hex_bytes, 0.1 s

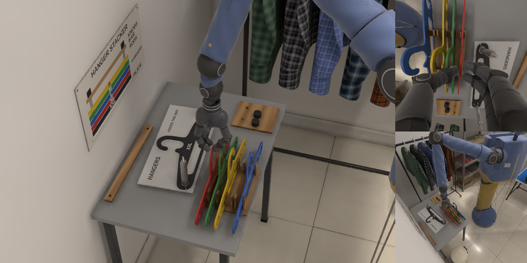R 3 1508 1446, 0 100 -1, -95 0 30, 8, tips 0 -16 176, 15 14 178, -15 14 178. Base. Camera 2504, -2 71 71, 100 3 0

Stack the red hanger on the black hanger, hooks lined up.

7F97F7820800800800F24800800800800800800800800800800800800
